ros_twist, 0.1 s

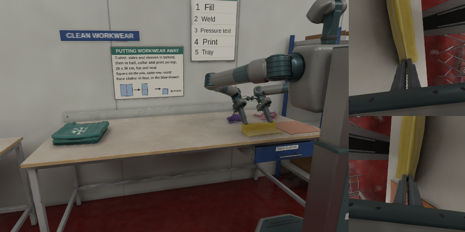R 490 -57 863, -66 0 -75, 75 0 -66, 5. L 488 140 864, -67 -1 -75, -75 0 67, 5. Base. Camera -812 908 1285, 95 -19 -24, -20 -98 -2

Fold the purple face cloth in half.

right_twist: {linear: {x: 0.088, y: 0.003, z: -0.058}, angular: {x: -0.01, y: 0.21, z: -0.01}}
right_gripper: {position: 0.006}
left_twist: {linear: {x: 0.087, y: 0.009, z: -0.058}, angular: {x: -0.01, y: 0.18, z: 0.00}}
left_gripper: {position: 0.005}
cmd_vel: {linear: {x: 0.000, y: 0.000}, angular: {z: 0.00}}
